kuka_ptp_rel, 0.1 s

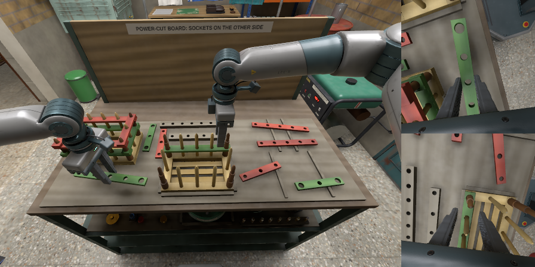R joints 102 26 -103 110 -83 80 -8, 557 -85 137, 0 0 -100, -100 0 0, 46. L joints 85 63 -92 134 83 -86 -28, 448 289 78, 1 0 -100, -99 16 -1, 28. Torso joints 708. Base. Camera 151 -14 594, 68 -1 -73, -2 -100 -1

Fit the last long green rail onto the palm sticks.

R: PTP_REL {A1 1.57, A2 2.24, A3 0.34, A4 1.81, A5 1.11, A6 0.81, A7 -1.12}
L: PTP_REL {A1 2.57, A2 -1.18, A3 0.94, A4 0.42, A5 3.09, A6 -1.41, A7 2.25}
L: GRIP(0.4)
